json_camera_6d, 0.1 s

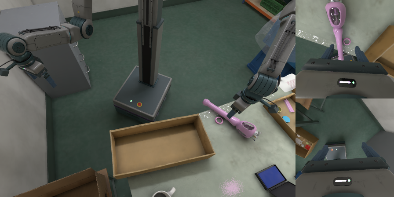R -498 -86 731, -2 52 85, -91 -36 21, 110. L 412 60 721, 3 52 85, -81 51 -29, 68. Camera 1525, 2 -53 -85
{"right": {"position": [-0.498, -0.086, 0.731], "rotation": [-0.417, 0.771, -0.482, -0.909, -0.363, 0.205], "gripper": 0.110}, "left": {"position": [0.412, 0.060, 0.721], "rotation": [0.590, 0.680, -0.437, -0.807, 0.513, -0.291], "gripper": 0.068}}

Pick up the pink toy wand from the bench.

{"right": {"position": [-0.498, -0.086, 0.731], "rotation": [-0.417, 0.770, -0.483, -0.909, -0.362, 0.206], "gripper": 0.110}, "left": {"position": [0.439, 0.065, 0.740], "rotation": [0.677, 0.613, -0.407, -0.735, 0.595, -0.326], "gripper": 0.068}}
